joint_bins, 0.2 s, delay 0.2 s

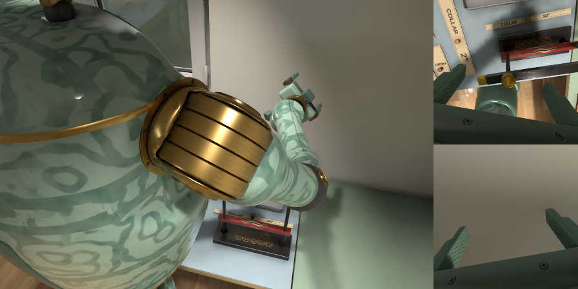R joints 40 10 -50 64 131 31 114, 676 -74 496, 97 19 -15, -4 74 67, 110. L joints 26 -2 -40 73 54 -117 78, 410 36 314, 0 0 -100, 0 -100 0, 110. Torso joints 651. Base. Camera -201 -424 1032, 60 49 -64, 62 -78 -1

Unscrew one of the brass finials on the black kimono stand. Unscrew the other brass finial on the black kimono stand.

146 134 96 111 125 74 123 255 128 128 128 128 128 128 128 255 128 128 128 128
